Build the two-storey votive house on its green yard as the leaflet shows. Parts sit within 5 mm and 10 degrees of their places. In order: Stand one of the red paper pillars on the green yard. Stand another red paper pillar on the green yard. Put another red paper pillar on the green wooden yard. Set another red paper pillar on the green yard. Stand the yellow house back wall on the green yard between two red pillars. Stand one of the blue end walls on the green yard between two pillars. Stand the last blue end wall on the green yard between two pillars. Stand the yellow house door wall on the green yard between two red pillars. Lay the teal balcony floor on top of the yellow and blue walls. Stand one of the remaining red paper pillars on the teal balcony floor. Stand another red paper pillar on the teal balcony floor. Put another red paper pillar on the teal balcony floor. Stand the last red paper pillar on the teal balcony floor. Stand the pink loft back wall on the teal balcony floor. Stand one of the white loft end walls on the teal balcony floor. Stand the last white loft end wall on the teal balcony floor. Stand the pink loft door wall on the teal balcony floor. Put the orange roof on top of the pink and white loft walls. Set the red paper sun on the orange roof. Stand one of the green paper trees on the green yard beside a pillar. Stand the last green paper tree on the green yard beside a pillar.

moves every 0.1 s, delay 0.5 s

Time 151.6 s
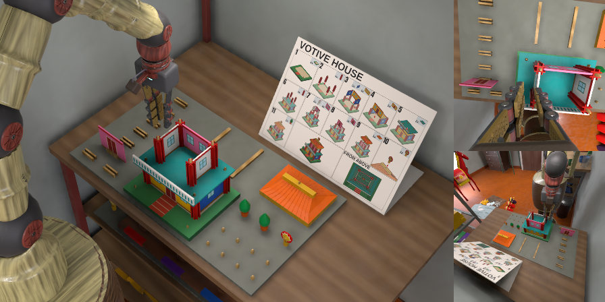C548 R459803549501600500585499448020e424663480

R472512513500469501500
R472511513501470501500
R472511512501470500500
R474511511501471500500
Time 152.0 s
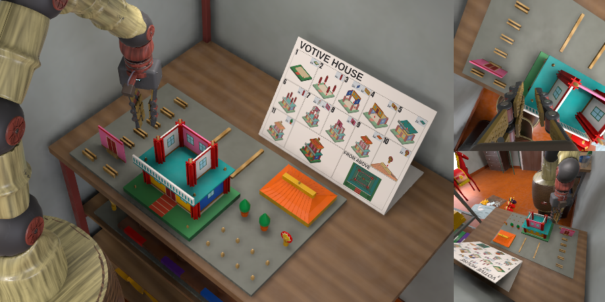C548 R448808555501600500599499486020e420665485

R477511511501474501500
R480514509500478501500
R485518506500483500500
R490524504501489500500
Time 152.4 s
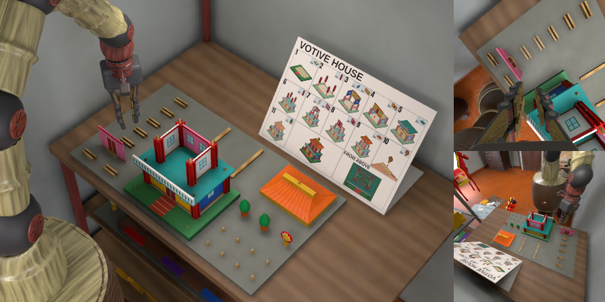C548 R436814561500600500595500532020e416669491

R495522502501494501500
R498517499
R500508499
hold
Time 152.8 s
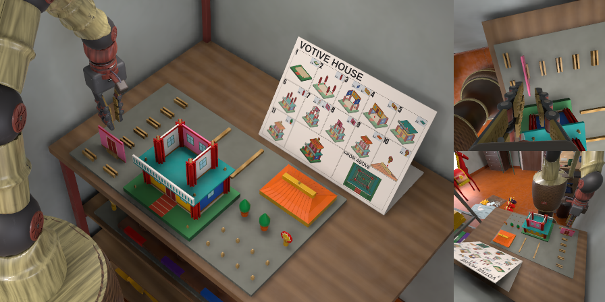C548 R425821566501600500573500568020e412674499

hold
hold
hold
R500503499
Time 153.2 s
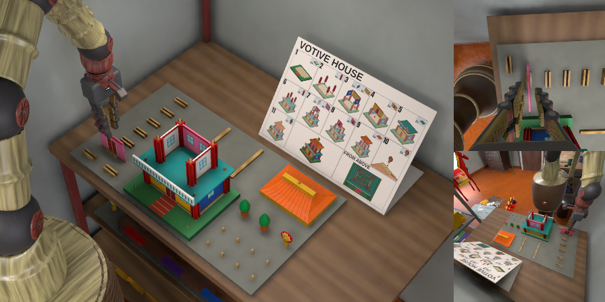C548 R423830568500600500567500574020e412678503

R500508499
R499514498
R499516498
R500514498
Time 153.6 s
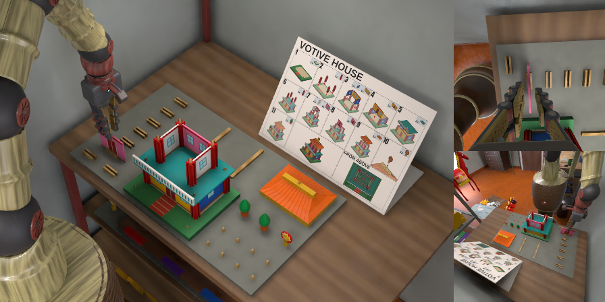C548 R422831568500600500567500574020e412679504

R500508499501499499480
R500504498
R500502498500500500500
hold
